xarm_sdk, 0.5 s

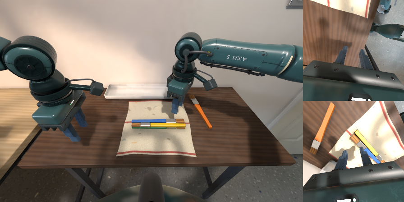R 448 -95 72, -1 0 -100, -85 53 1, 38. L 328 204 94, 0 0 -100, -100 2 0, 38. Base. Head 0 41. Camera 114 0 390, 75 0 -66, 0 -100 0
right.set_servo_cartesian([448.3, -94.8, 72.2, 179.5, 0.0, -121.8])
right.set_gripper_position(291)
left.set_servo_cartesian([328.5, 204.3, 94.0, -179.7, 0.2, -91.3])
left.set_gripper_position(296)
base.move(0.0, 0.0, 0.0)
head.move(0.0, 41.1)

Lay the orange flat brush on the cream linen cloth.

right.set_servo_cartesian([468.7, -141.7, 78.1, 179.6, -0.2, -142.2])
base.move(0.1, 0.1, 0.0)
head.move(0.1, 41.0)
